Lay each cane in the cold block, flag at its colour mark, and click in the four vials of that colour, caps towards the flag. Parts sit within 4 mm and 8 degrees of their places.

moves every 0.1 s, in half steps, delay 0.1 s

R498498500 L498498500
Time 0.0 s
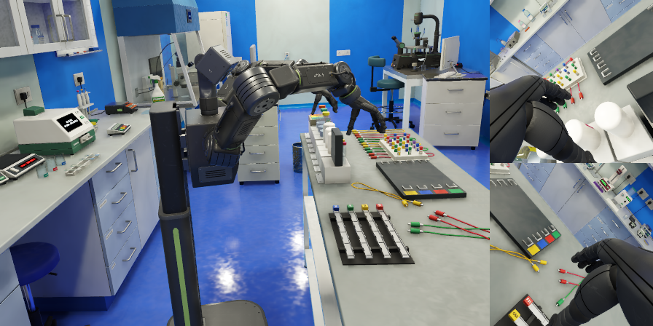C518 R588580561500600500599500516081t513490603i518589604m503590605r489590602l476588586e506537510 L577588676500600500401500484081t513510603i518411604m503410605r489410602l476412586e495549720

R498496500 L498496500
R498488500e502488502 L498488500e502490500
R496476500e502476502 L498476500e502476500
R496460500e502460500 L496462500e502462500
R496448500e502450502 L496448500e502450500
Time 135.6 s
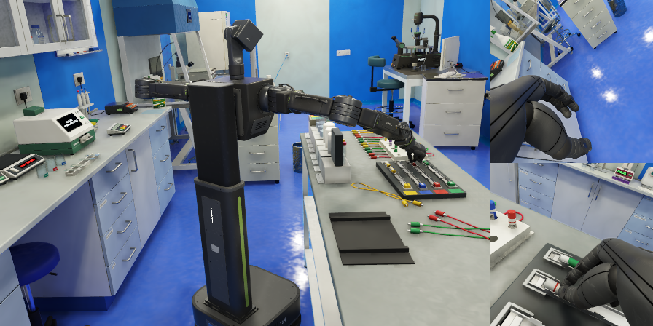C518 R664640653502591542600499498000t514533604i515543605m505537555r492534550l482533545e582573597 L428617817500600500511500401036t513485605i520436605m506436605r492466555l482467550e379562740

R510424576470480490500t499482501i498520500m500500505r500499503
R510444604460476486500m500500502r500500502l500500503
R514468622456474484500m500500503r500500502
R518484632456474484500l500500501
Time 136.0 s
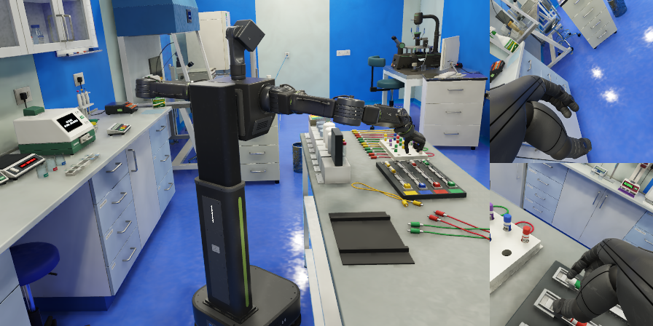C518 R666630662502595530600496506020t512516605i513562605m505537561r492533553l482533549e586573600 L428617817500600500511500401036t513485605i520436605m506436605r492466555l482467550e379561740

R518492636456472486500
R518494636456472486500r500501501
R516494636456472484500
R514494636456472484500
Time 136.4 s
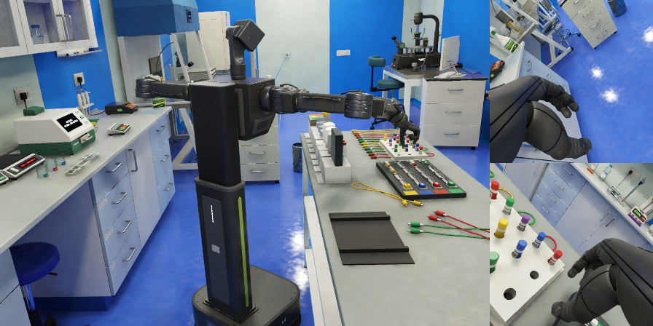C518 R669629684508600505597492524023t512514605i513564605m505537563r492533555l482533550e600571619 L428617817499600500511500401036t513485605i520436605m506436605r492466555l482467550e379561740

R514496636456472484500e556490636
R514496634454472484500e547490644
R514496634454472484500e537490650
R514496634456472484500e525494654
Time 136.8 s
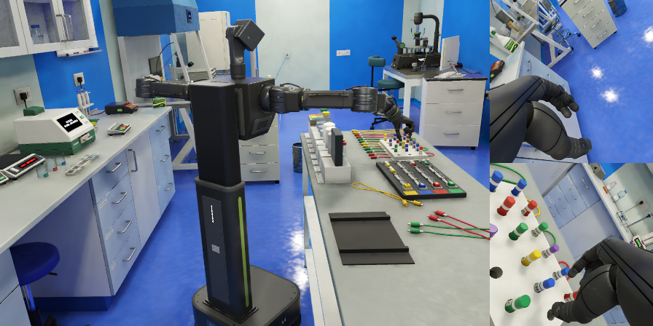C518 R672628704516597483591492540023t512514605i513564605m505537563r492534555l482533550e608570640 L428617818499600500511500401036t513485605i520436605m506436605r492466555l482467550e379561740

R514494634456472484500e511498658
R514496632456472484500e501502664
R514500628458472484500e487508664
R510518610466478488500
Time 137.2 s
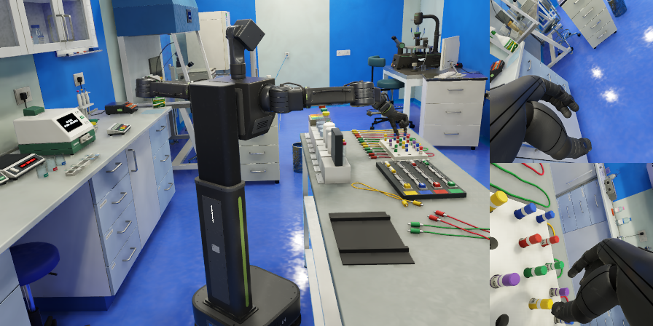C518 R675628724528589464584496555023t512514605i513564605m505537563r492534555l482533550e610570664 L428617818499600500511500401036t513485605i520436605m506436605r492466555l482467550e379561740

R508534586476484490500
R504534552
hold
hold
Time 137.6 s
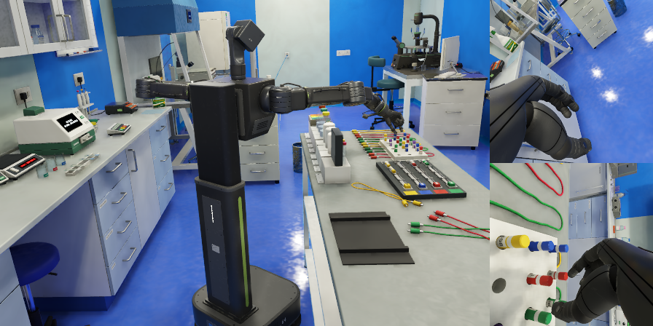C518 R676631736535582455579500561023t512514605i513564605m505537563r492534555l482533550e607573678 L428617818500600500511500401036t513485605i520436605m506436605r492466555l482467550e379562739

hold
hold
hold
R500500498
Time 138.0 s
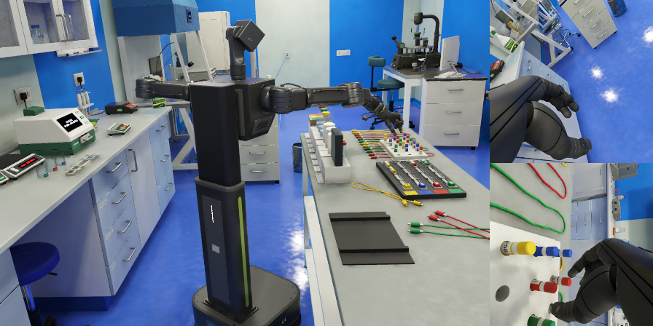C518 R677632737536582455579500562023t512514605i513564605m505537563r492534555l482533550e606574680 L428617818500600500511500401036t513485605i520436605m506436605r492466555l482467550e379562739

hold
R500508496t501506500i500495500
R500522496t501512500i500489500
R500532496t500512500i500489500
R500534496t500509500i501491500
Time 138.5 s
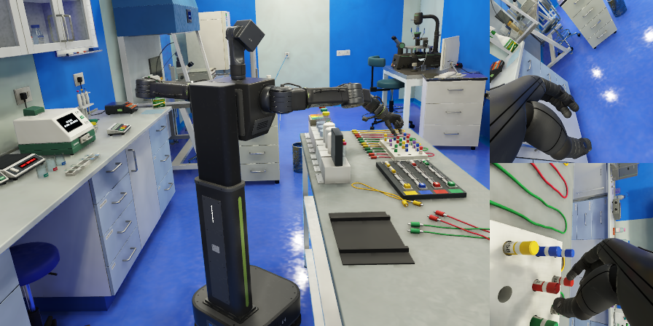C518 R677635737536582455578500562009t513524605i513555605m505537563r492534555l482533550e606575680 L428617818500600500511500401036t513485605i520436605m506436605r492466555l482467550e379562739

R500526496t500505499i500495499m500500499r500500499
Rt500501500i500499500m500499500r500500501
Rt500501500i500499500
Rt501506498i501494498m500500499r500500499l501500499
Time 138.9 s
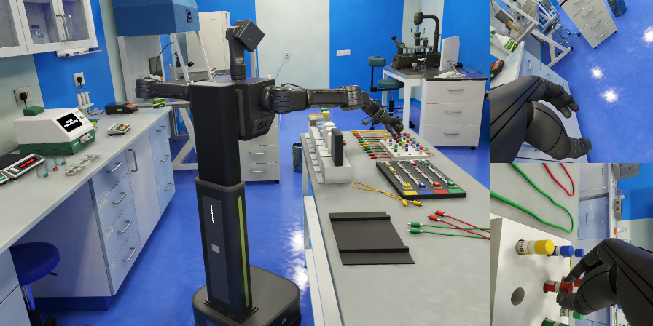C518 R677638737536582455579500562004t512527605i513552605m506536563r492534556l482533550e605577681 L428617818500600500511500401036t513485605i520436605m506436605r492466555l482467550e379562739

Rt501508498i501493498m500500497r500500497l501500498
Ri501493498
Rm500500497r500500498l500500498
Rm500500497r500500498l500500498
Rr500500498
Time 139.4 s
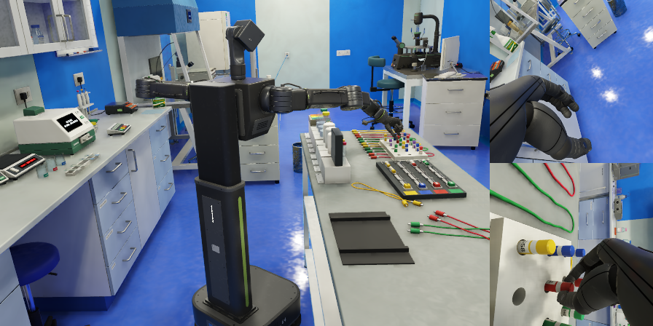C518 R677638737536582455579500562002t512528604i513550605m506537558r492534552l482533546e605577681 L428617818500600500511500401036t513485605i520436605m506436605r492466555l482467550e379562739

R500486498
R500462498m500500497r500500498l500501498
R498430486504502502500
R496404464512508504500
R492406430524514508500m500501499r500501499l500501499e526442400
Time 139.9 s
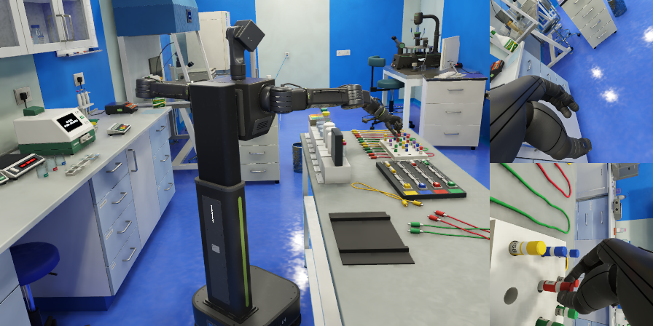C518 R677632736535582456579500562002t512528604i513550605m506537555r492534550l482534545e607573677 L428617818500600500511500401036t513485605i520436605m506436605r492466555l482467550e379562739

R490432394532520510500
R486462364538524514500
R485484348540526514500r500501499
R483496340540526514500
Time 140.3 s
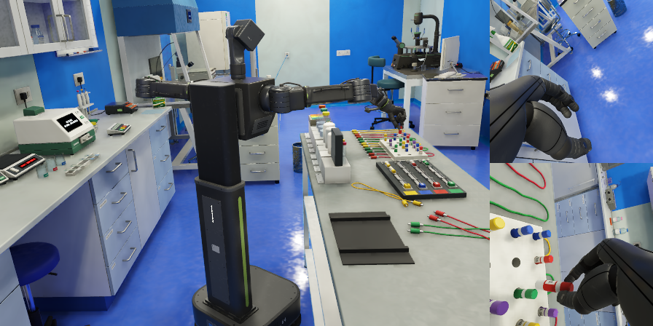C518 R675623725529589464584495555003t512528604i513550605m506538554r492535549l482535544e610568661 L428617818500600500511500401036t513485605i520436605m506436605r492466555l482467550e379561739

R483498340542526514500
R481500338542526514500
R481500338542526516500
R481502338542526516500
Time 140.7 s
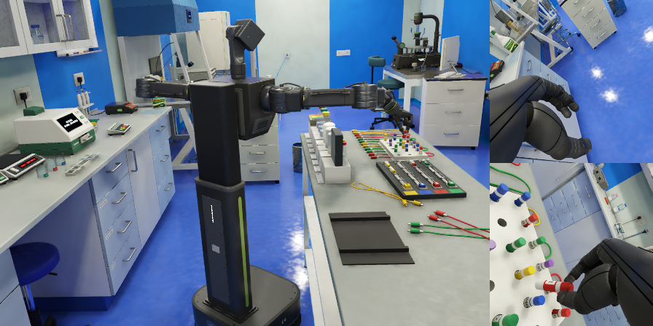C518 R672622699517597484591490540003t512528604i513550605m506538554r492535549l482535544e605569628 L428617818500600500511500401036t513485605i520436605m506436605r492466555l482467550e379561740

R481502338542526514500
R481502338540526514500
R481502338540526514500e410516384
R481502340540526514500e406520396
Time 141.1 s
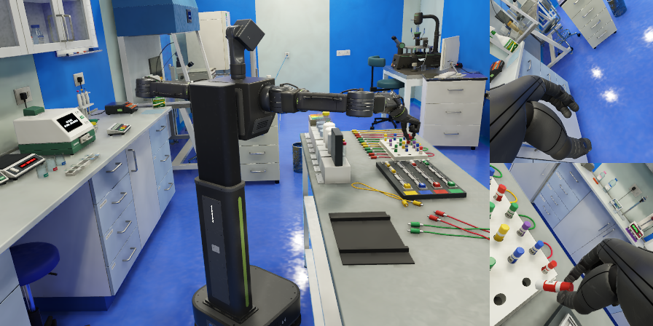C518 R669623675509600504596491525003t512528604i513550605m506538554r492535549l482535544e593571608 L428617817500600500511500401036t513485605i520436605m506436605r492466555l482467550e379561740

R481502340542526514500e404526406
R479504340542526514500e404528418
R479506342542526514500
R481522356538524512500
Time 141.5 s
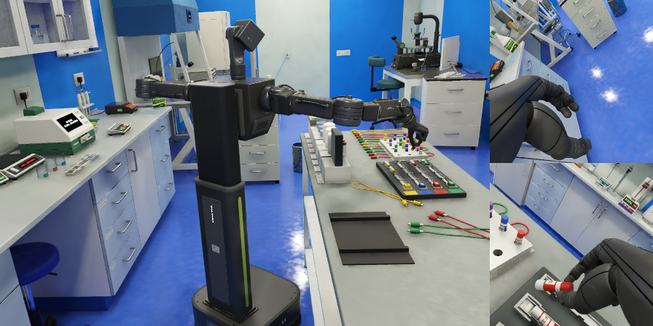C518 R667623654504597522599494512003t512528604i513550605m506538554r492535549l482535544e582574597 L428617817500600500511500401036t513485605i520436605m506436605r492466555l482467550e379561740

R484546384532522510500
R490564420524516508500
R496568454
R498562478 L500500502
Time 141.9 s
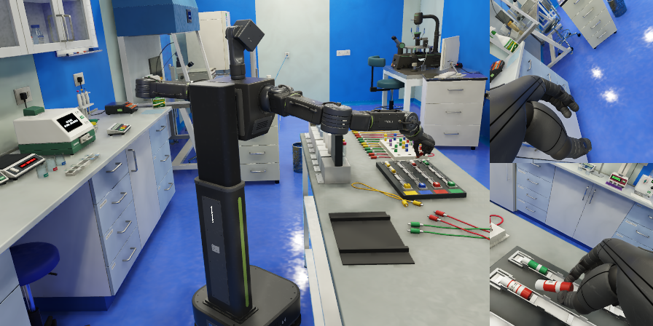C518 R664628635502592539600498499003t512528604i513550605m506538554r492535549l482535544e572577590 L428617817500600500511500401036t513485605i520436605m506436605r492466555l482467550e379561740

R498552492
R498544498
R498536500
R500526500
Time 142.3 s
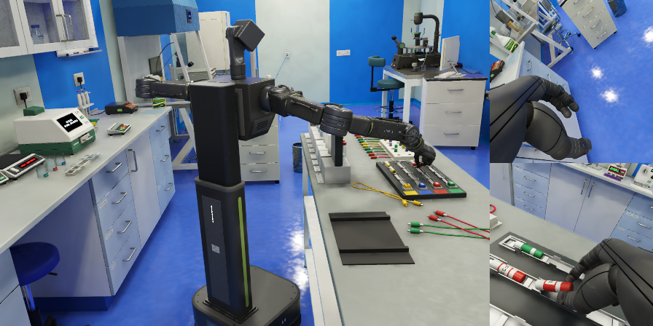C518 R664638633501591542600500497003t512528604i513550605m506538554r492535549l482535544e573578590 L428617817500600500511500401036t513485605i520436605m506436605r492466555l482467550e379561740

R500516502500500500500
hold
hold
R500500500
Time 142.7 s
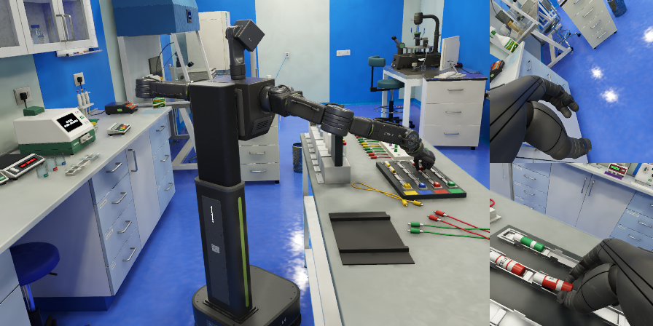C518 R664641633501591542600500497003t512528604i513550605m506538554r492535549l482535544e573578591 L428617817500600500511500401036t513485605i520436605m506436605r492466555l482467550e379561740

hold
hold
R500502500t500503499i500497499
Rt499500500i500500501
Rt500499500i500501500
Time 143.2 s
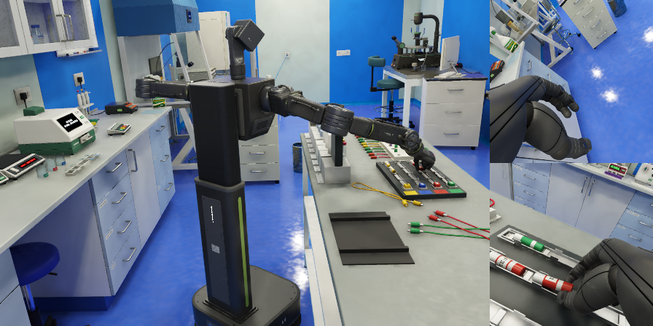C518 R664641633501591542600500497004t512528604i513551605m506538554r492535549l482535544e573578591 L428617817500600500511500401036t513485605i520436605m506436605r492466555l482467550e379561740

R500500502t500498500i500501500
R500488504t500497500i500502499
R500478506t500497500i500503500e492502496
R498478506t500497500
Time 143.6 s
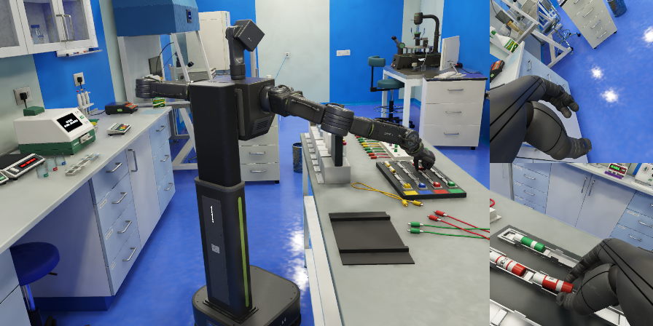C518 R664640633501591542600500497007t512525604i513553605m506538554r492535549l482535544e573578591 L428617817500600500511500401036t513485605i520436605m506436605r492466555l482467550e379561740

Rt500498500m500500502r500500502l500500501
Rm500499506l501498503
Rr500499505
Rm499501503l500499502
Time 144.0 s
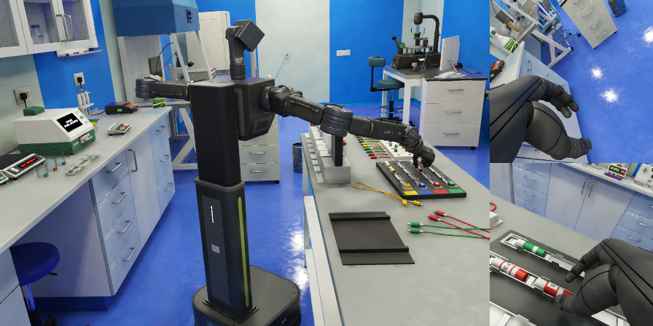C518 R664638633501591542600500497009t512524604i513555605m506537559r492535551l482533546e573578590 L428617817500600500511500401036t513485605i520436605m506436605r492466555l482467550e379561740

Ri499501500m499500502r500499504l500500502
Rt500503500i499497500m500500503l500500503
R500500504t500505500i500495500l500500503
R500500510
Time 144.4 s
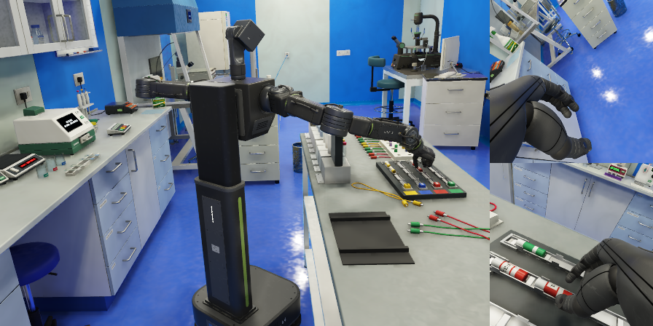C518 R664638634501591542600500497006t512526604i513553606m505537562r492534555l482533549e573578590 L428617817500600500511500401036t513485605i520436605m506436605r492466555l482467550e379561740

R500500514t500505500i501494500
R500500516t500504500i501495500
R500500514t500504500i501494500
R500500514t500505500i500494500
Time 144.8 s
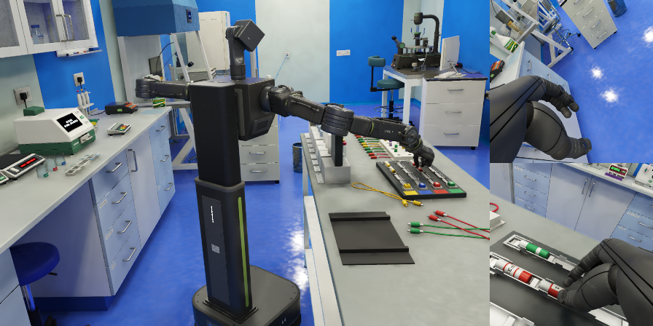C518 R664638636501591542600500497000t512531605i514547606m506537563r492534555l482533550e574578591 L428617817500600500511500401036t513485605i520436605m506436605r492466555l482467550e379561740

R500502512t500505500i500495499
R498504510t500505500
R498506506t501505498i501494498m500500499
R498510504t500505498i500497499m500500498r500500499l500500499
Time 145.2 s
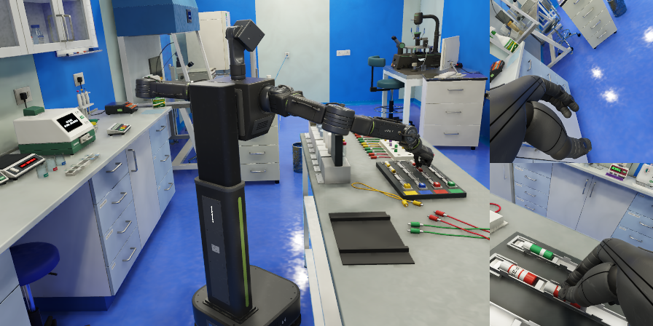C518 R664639637501591542600500497000t512533605i514542605m506537563r492534555l482533550e574578591 L428617817500600500511500401036t513485605i520436605m506436605r492466555l482467550e379561740

R500514502t500504499i500499500
R500518500t500506499i500498500
R500524500t501511497i502490496m500500499l500500499
R500530500m500500497r500500498l500500498
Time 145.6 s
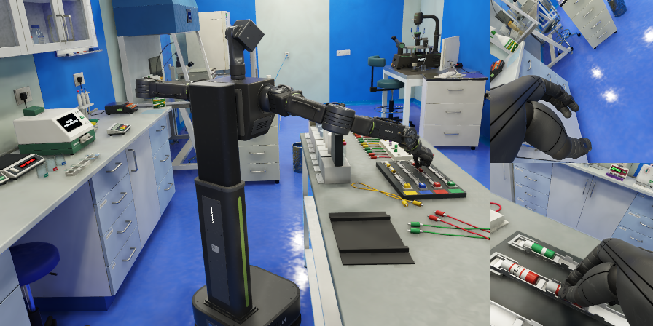C518 R664640637502591542600499497000t513534605i514543605m506537561r492534554l482533549e575578591 L428617817500600500511500401036t513485605i520436605m506436605r492466555l482467550e379561740

R500530500t501511496i502488495
Rt500512496i501486495m500500497r500500498l501501498
Rt500513495m500500497r500500498l501501498
hold
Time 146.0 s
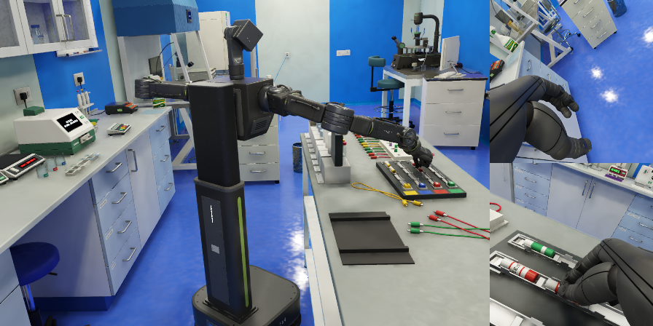C518 R663640637503590543600499497000t516535605i521542605m506537557r492534552l482534546e575578592 L427617817500600500511500401036t513485605i520436605m506436605r492466555l482467550e379561740

R504526504t497510497i495490496m500500498r499500498l500500498
Rt496510497i494492497m500500498r499500498
Ri496491496m500500499r500501499
R502522500
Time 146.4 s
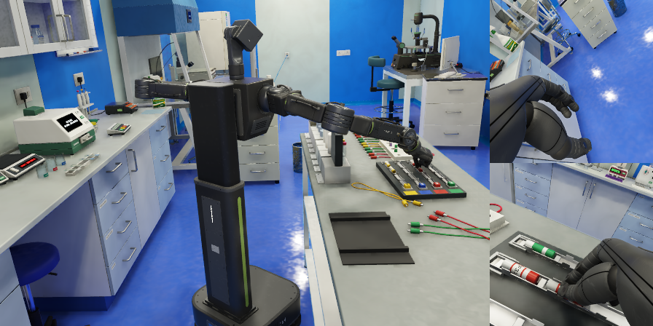C518 R664640638503590543600498497000t513534605i515543605m506537555r492534550l482534545e575578592 L427618818500600500511500401036t513485605i520436605m506436605r492466555l482467550e379561740

R504488500494500504500t500503499i500497499m500500502r500501501l500500501
R506452508490498502500t499490500i498511501m500500505r500500502l500500503
R516432532478496500500t499481500i498519500m500500505r500499505l500499503
R524424560466494498500t500481500i498520500m500500505l500500501
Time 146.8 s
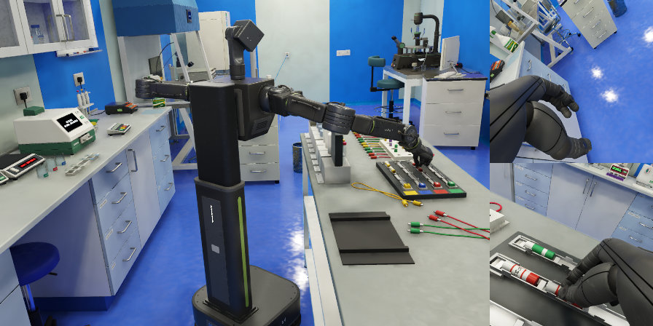C518 R665636639501592539600500498004t513527605i514551606m506537559r492534552l482534547e575576592 L428617817499600500511500401036t513485605i520436605m506436605r492466555l482467550e379562740

R530442586456492496500i499513499m500500502r500500504l500500501
R538464602450492496500t500495499m500500502l500500501
R544480610450492496500
R548490612448492496500l500499502
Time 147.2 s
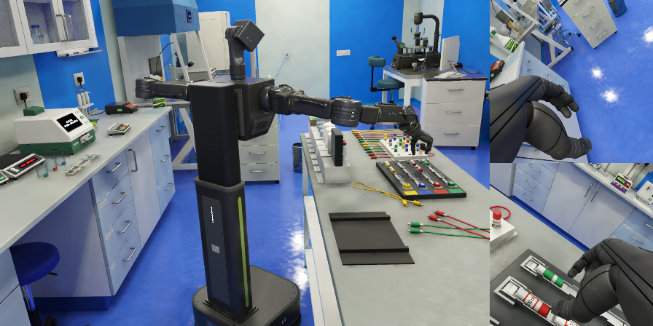C518 R670629652501599516600499503023t513515604i513564605m506537562r492534556l482533548e586572600 L428617817500600500511500401036t513485605i520436605m506436605r492466555l482467550e379561740

R546492614448490496500
R544492614448490496500
R542494614450490496500e582484636 Le500502500
R542494614450490496500
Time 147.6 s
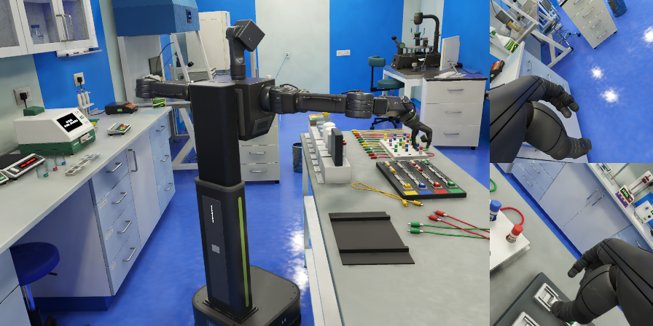C518 R677628668502599489600499508023t513515604i513564605m506537562r492534556l482532550e600571618 L428617818499600500511500401036t513485605i520436605m506436605r492466555l482467550e379561740

R544494614448490496500
R542498610450492496500
R534516594460492496500
R526534572472494496500
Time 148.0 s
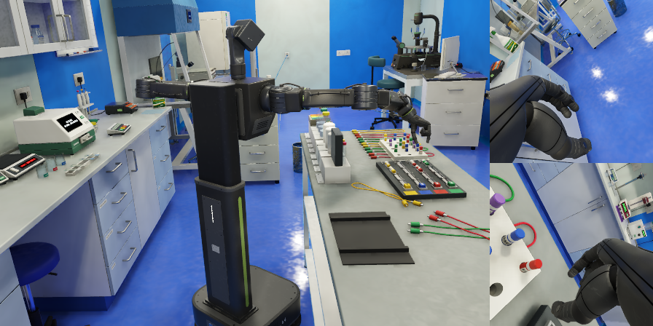C518 R684628684505593464599500513023t513515604i513564605m506537562r492534556l482532550e609569642 L428617818499600500511500401036t513485605i520436605m506436605r492466555l482467550e379562740

R514534544
hold
hold
hold
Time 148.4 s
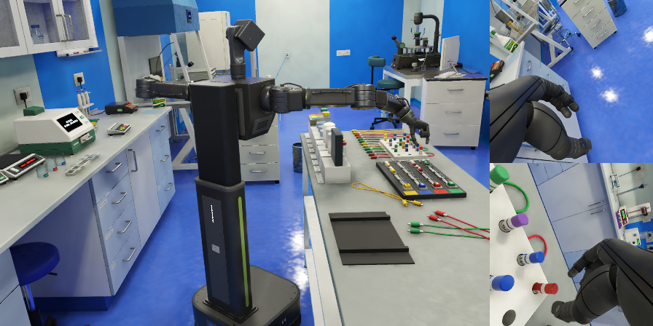C518 R686632689506591458599500515023t513515604i513564605m506537562r492534556l482532550e610571650 L428617818500600500511500401036t513485605i520436605m506436605r492466555l482467550e379562740

hold
hold
R500514498t500503500i500498500
R500526498t500508500i500492500
R500534498t500512500i500488500
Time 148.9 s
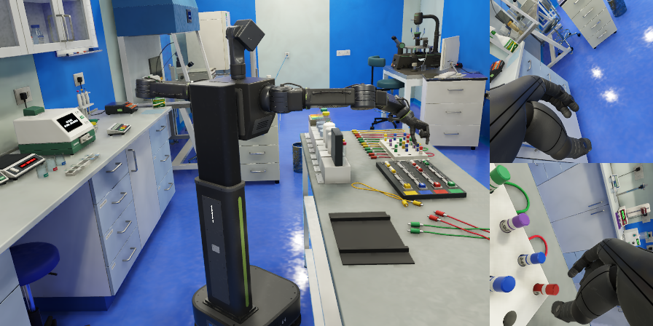C518 R686633689506590458599500515021t513516604i513563605m506537562r492534556l482532550e610572651 L428617818500600500511500401036t513485605i520436605m506436605r492466555l482467550e379562740

R500530498t500511500i501488500
R498520498t500501500i500497500
Rt501505498i501494498m500500499r500500498l501501499
R498504498t500502500i500497500m500500501r500500499l501500500
